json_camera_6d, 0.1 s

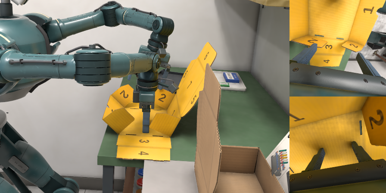R 4 90 1246, -4 95 32, -2 32 -95, 74. L 3 -55 1386, -29 91 30, -96 -29 -6, 108. Base. Camera 1293, 5 -95 -32
{"right": {"position": [0.004, 0.090, 1.246], "rotation": [0.999, 0.040, -0.006, -0.018, 0.316, -0.949], "gripper": 0.074}, "left": {"position": [0.003, -0.055, 1.386], "rotation": [-0.035, 0.308, -0.951, -0.956, -0.288, -0.058], "gripper": 0.108}, "base": [0.000, 0.000, 0.000]}

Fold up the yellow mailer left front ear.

{"right": {"position": [0.002, 0.111, 1.252], "rotation": [0.999, 0.051, -0.001, -0.018, 0.320, -0.947], "gripper": 0.074}, "left": {"position": [-0.014, -0.031, 1.396], "rotation": [-0.035, 0.308, -0.951, -0.956, -0.288, -0.058], "gripper": 0.106}, "base": [0.000, 0.000, 0.000]}
